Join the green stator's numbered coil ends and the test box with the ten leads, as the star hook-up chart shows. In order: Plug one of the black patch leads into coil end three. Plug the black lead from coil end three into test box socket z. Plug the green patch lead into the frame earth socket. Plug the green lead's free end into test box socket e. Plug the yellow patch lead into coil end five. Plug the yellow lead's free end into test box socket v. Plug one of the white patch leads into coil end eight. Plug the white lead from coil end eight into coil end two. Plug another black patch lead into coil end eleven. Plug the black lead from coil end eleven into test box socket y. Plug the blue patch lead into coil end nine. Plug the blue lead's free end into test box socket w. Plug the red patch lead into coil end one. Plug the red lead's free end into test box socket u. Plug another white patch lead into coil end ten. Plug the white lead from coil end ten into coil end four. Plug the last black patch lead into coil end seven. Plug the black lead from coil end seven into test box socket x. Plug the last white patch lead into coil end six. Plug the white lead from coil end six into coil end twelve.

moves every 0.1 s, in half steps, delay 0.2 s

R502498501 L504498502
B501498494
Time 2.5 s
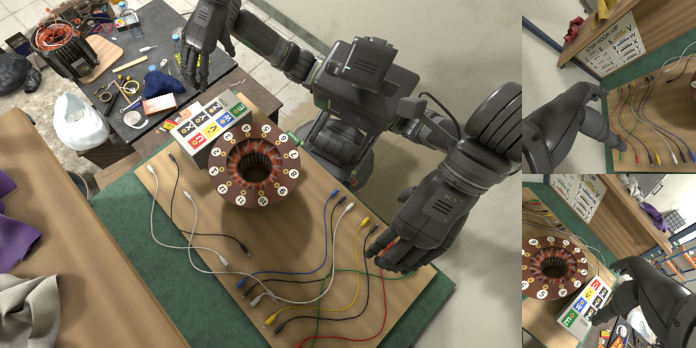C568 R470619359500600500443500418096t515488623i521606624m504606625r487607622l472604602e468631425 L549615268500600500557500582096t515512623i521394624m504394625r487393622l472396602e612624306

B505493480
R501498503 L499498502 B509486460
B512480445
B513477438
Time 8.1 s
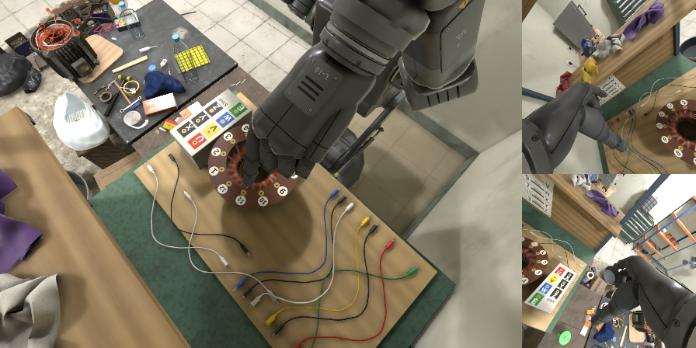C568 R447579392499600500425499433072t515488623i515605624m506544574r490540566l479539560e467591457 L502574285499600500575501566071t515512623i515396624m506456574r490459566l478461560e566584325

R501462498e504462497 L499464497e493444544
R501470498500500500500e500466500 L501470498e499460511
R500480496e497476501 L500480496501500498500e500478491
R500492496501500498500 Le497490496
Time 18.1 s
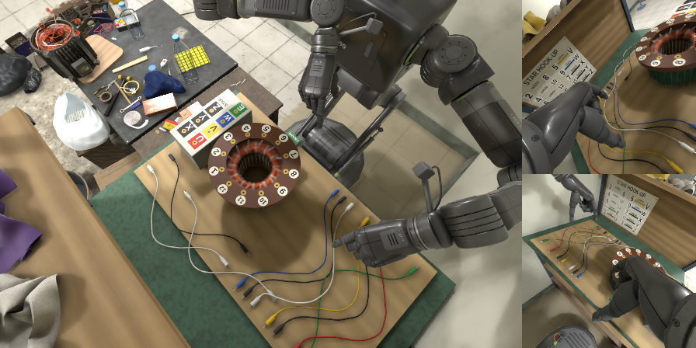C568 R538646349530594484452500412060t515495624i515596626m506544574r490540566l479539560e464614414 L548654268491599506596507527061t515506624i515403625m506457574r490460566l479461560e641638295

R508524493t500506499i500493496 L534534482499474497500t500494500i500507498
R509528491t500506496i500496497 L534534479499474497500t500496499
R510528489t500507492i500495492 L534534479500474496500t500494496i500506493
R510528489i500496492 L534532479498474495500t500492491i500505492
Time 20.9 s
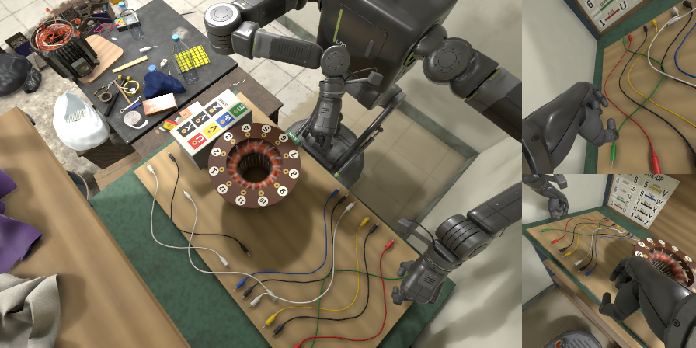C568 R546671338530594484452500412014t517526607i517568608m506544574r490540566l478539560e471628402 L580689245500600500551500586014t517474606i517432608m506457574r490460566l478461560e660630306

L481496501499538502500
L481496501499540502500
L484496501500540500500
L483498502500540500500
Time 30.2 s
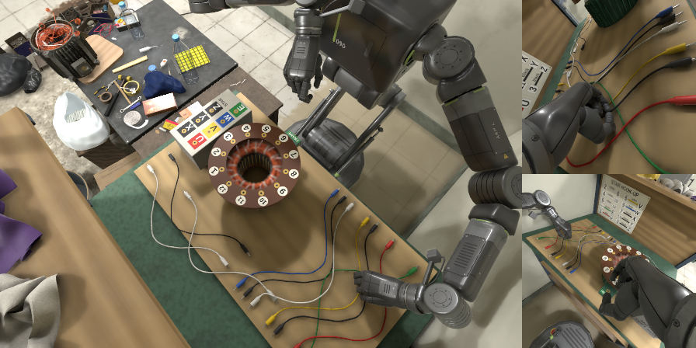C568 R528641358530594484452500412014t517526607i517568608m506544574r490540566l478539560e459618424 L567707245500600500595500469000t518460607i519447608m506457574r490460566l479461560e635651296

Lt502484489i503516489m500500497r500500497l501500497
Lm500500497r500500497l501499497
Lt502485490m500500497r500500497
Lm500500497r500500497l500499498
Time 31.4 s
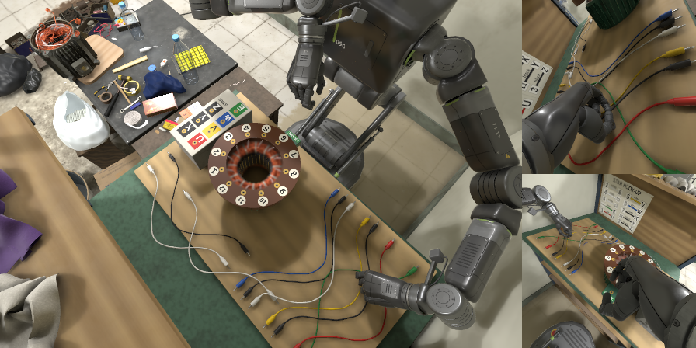C568 R531646354530594484453501412014t517526607i517568608m506544574r490540566l478539560e460619421 L567703245500600500595500469000t518458606i520449607m507456564r490459557l478459551e635650295

R540568458497500501500 L475408552503496511500e537468508
R540566458 L471404559504496514500e536470510
R539564460 L469402563504498514500
R534556466 L469402563504498514500
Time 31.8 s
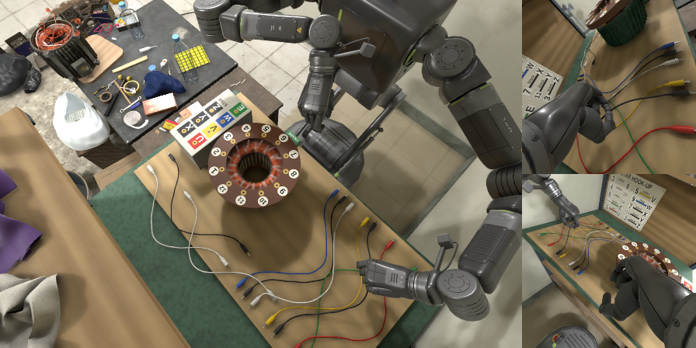C568 R539660345530594484453500412014t517526607i517568608m506544574r490540566l478539560e465626410 L563687253495600501595505470000t518458606i519449607m507455563r490457556l478458551e641644296

R525542475 L472408567505498512500
R513522489 L474410570505496512500
R504506497 L477414578502496513500
L484422586502498513500
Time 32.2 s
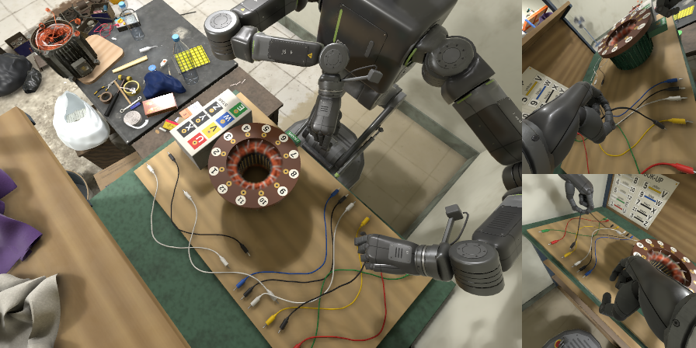C568 R546671338530594484453500412014t517526607i517568608m506544574r490540566l478539560e471633402 L557668266486599504595514472000t518458606i519449607m507455563r490457556l478458551e646639298

L489430594503498511500
L494440598504498509500
L496444602504498509500
L501450606504498509500
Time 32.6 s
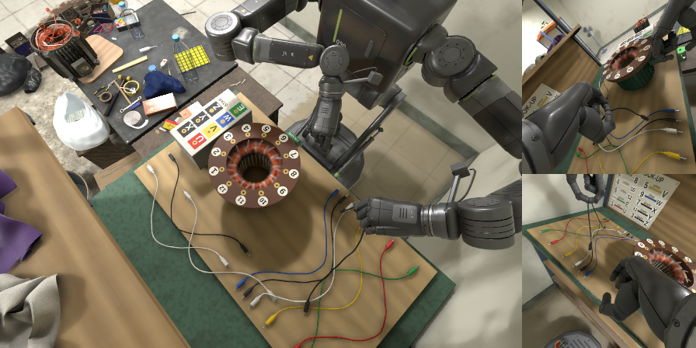C568 R546671338530594483453500412014t517526607i517568608m506544574r490540566l478539560e471634402 L553653283478598505594522475000t518458606i519449607m507455563r490457556l478458551e652634301

L504454608503498508500
L504458608503498508500
L504456608503498508500
L503454601503500508500
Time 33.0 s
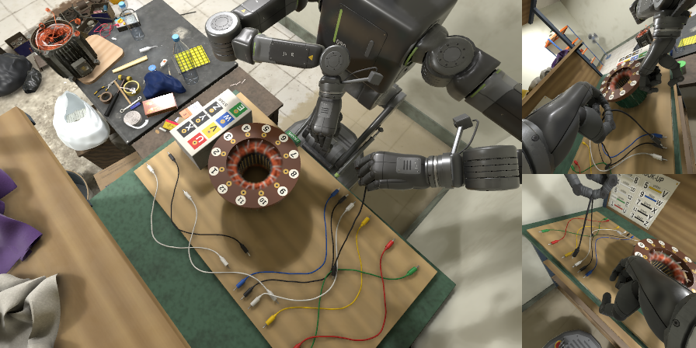C568 R546671338530594483453500412014t517526607i517568608m506544574r490540566l478539560e471634402 L553642307472596506593529477000t518458606i519449607m507455563r490457556l478458551e661627307

L501452589503500506500
L500448561504500505500
L499444536
L497448514
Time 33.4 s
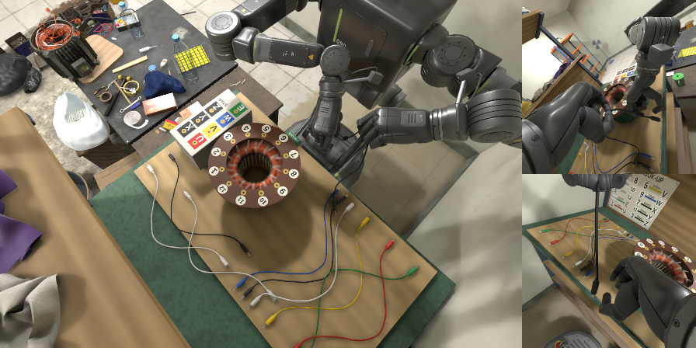C568 R546671338530594483453500412014t517526607i517568608m506544574r490540566l478539560e471634402 L554634324468594507592533478000t518458606i519449607m507455563r490457556l478458551e663625309

L497454505500500500500
L497462501
L499466502
L499468502e474498484
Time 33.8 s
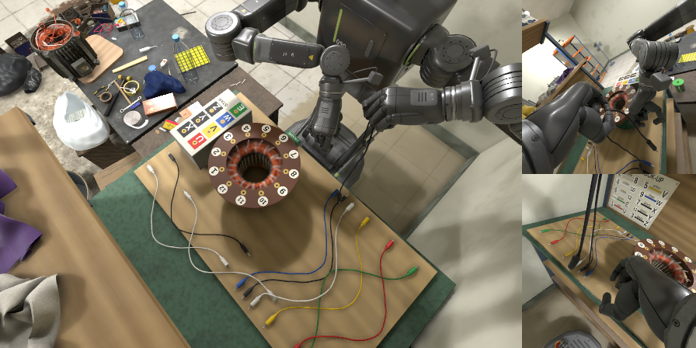C568 R546671338530594483453500412014t517526607i517568608m506544574r490540566l478539560e471634402 L554623327467594508592534478000t518458606i519449607m507455563r490457556l478458551e654629302

L498470504
L498470504
L499466502
L499452502
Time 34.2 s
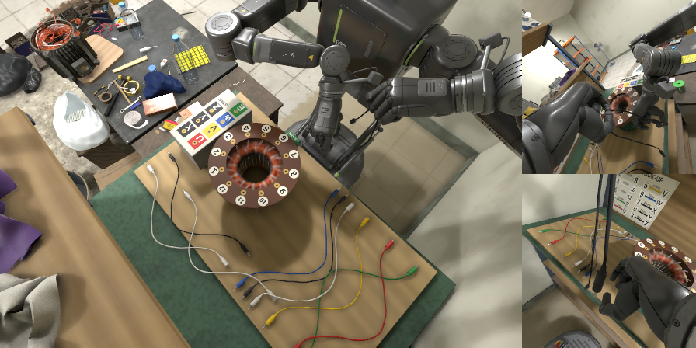C568 R546671338530594483453500412014t517526607i517568608m506544574r490540566l478539560e471634402 L554617327467594508592534478000t518458606i519449607m507455563r490457556l478458551e648629298

L497434501
L496418503
L498410504
L498414504
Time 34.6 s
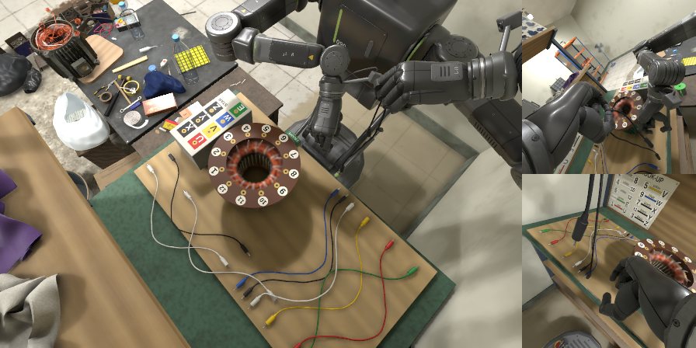C568 R546671338530594483453500412014t517526607i517568608m506544574r490540566l478539560e471634402 L554607327467594508592534478000t518458606i519449607m507455563r490457556l478458551e640628295

L500426504
L500456504
L501482503
hold
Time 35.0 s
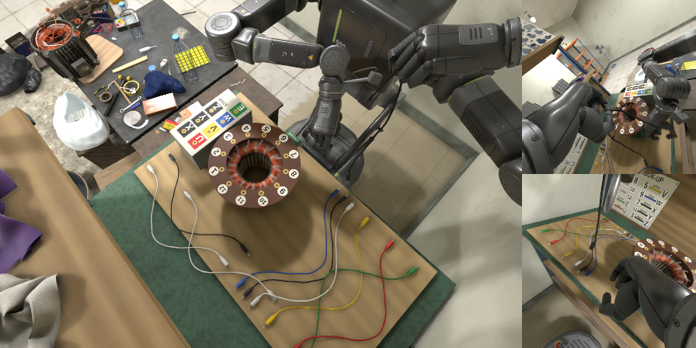C568 R546671338530594483453500412014t517526607i517568608m506544574r490540566l478539560e471634402 L554592327467594508592534478000t518458606i519449607m507455563r490457556l478458551e626620291

hold
hold
hold
L497498505
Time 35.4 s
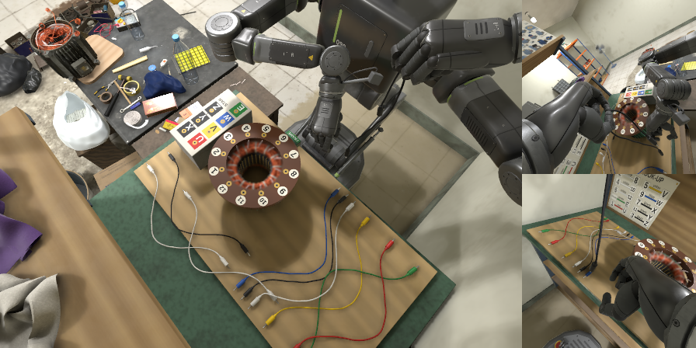C568 R546671338530594484453500412014t517526607i517568608m506544574r490540566l478539560e471634402 L554591327467594508592534478000t518458606i519449607m507455563r490457556l478458551e624618291

hold
hold
hold
hold
